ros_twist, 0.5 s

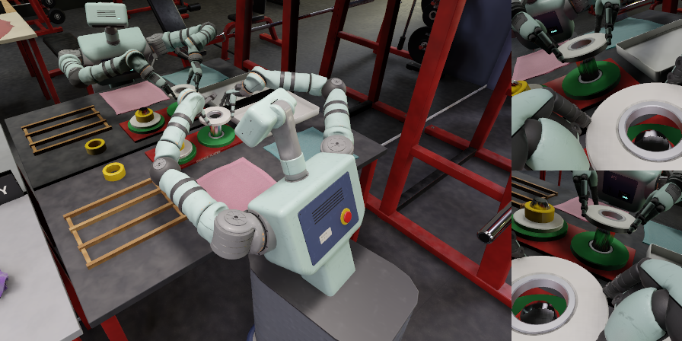R 679 -217 121, 9 48 -87, 98 -18 0, 51, tips 5 -3 104, 9 84 105, 5 37 53. L 693 -116 120, -6 -49 -87, -99 11 0, 50, tips 6 2 105, 9 -83 105, 5 -38 53. Base. Camera -308 611 840, 55 -55 -63, -72 -70 -1

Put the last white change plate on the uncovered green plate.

right_twist: {linear: {x: 0.003, y: 0.008, z: -0.063}, angular: {x: 0.00, y: 0.00, z: 0.00}}
right_gripper: {position: 0.036}
right_thumb: {thumb_x: 0.000, thumb_y: 0.000, thumb_z: 0.000}
right_index: {index_x: 0.000, index_y: 0.000, index_z: 0.000}
right_middle: {middle_x: 0.000, middle_y: 0.000, middle_z: 0.000}
left_twist: {linear: {x: 0.004, y: 0.009, z: -0.062}, angular: {x: 0.00, y: 0.00, z: 0.00}}
left_gripper: {position: 0.035}
left_thumb: {thumb_x: 0.000, thumb_y: 0.000, thumb_z: 0.000}
left_index: {index_x: 0.000, index_y: 0.000, index_z: 0.000}
left_middle: {middle_x: 0.000, middle_y: 0.000, middle_z: 0.000}
cmd_vel: {linear: {x: 0.000, y: 0.000}, angular: {z: 0.000}}
